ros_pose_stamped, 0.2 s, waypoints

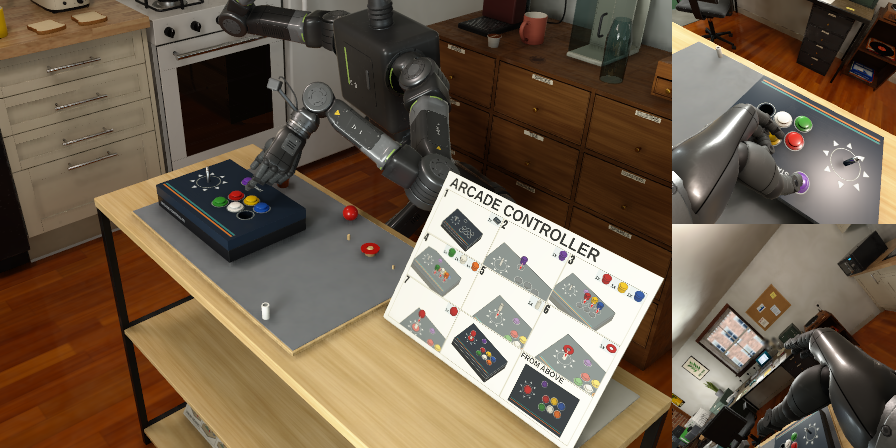R 395 -115 468, 34 94 -3, 93 -33 16, 96, tips 15 -12 123, 21 106 124, 4 106 125, -13 107 122, -28 104 102. L 526 268 110, 48 -49 -72, -54 -82 20, 35, tips 15 -13 124, 13 -82 126, 6 -43 74, -10 -40 66, -21 -39 60. Camera 1039 1645 909, -39 -75 -54, -89 46 0
right_pose: {position: {x: 0.3954, y: -0.1149, z: 0.4684}, orientation: {x: -0.552, y: -0.459, z: -0.599, w: 0.355}}
right_gripper: {position: 0.0960}
right_thumb: {thumb_x: 0.0149, thumb_y: -0.0120, thumb_z: 0.1231}
right_index: {index_x: 0.0211, index_y: 0.1056, index_z: 0.1242}
right_middle: {middle_x: 0.0040, middle_y: 0.1063, middle_z: 0.1253}
right_ring: {ring_x: -0.0125, ring_y: 0.1067, ring_z: 0.1216}
right_little: {little_x: -0.0281, little_y: 0.1044, little_z: 0.1022}
left_pose: {position: {x: 0.5264, y: 0.2679, z: 0.1104}, orientation: {x: 0.898, y: -0.235, z: 0.318, w: 0.192}}
left_gripper: {position: 0.0349}
left_thumb: {thumb_x: 0.0148, thumb_y: -0.0129, thumb_z: 0.1243}
left_index: {index_x: 0.0131, index_y: -0.0821, index_z: 0.1255}
left_middle: {middle_x: 0.0063, middle_y: -0.0434, middle_z: 0.0744}
left_ring: {ring_x: -0.0101, ring_y: -0.0399, ring_z: 0.0659}
left_little: {little_x: -0.0213, little_y: -0.0390, little_z: 0.0598}

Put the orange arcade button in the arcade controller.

right_pose: {position: {x: 0.3953, y: -0.1145, z: 0.4682}, orientation: {x: -0.553, y: -0.459, z: -0.599, w: 0.354}}
left_pose: {position: {x: 0.4874, y: 0.2504, z: 0.1056}, orientation: {x: 0.851, y: -0.362, z: 0.313, w: 0.218}}
left_gripper: {position: 0.0344}
left_thumb: {thumb_x: 0.0147, thumb_y: -0.0130, thumb_z: 0.1243}
left_index: {index_x: 0.0151, index_y: -0.0801, index_z: 0.1255}
left_middle: {middle_x: 0.0063, middle_y: -0.0440, middle_z: 0.0744}
left_little: {little_x: -0.0209, little_y: -0.0393, little_z: 0.0591}
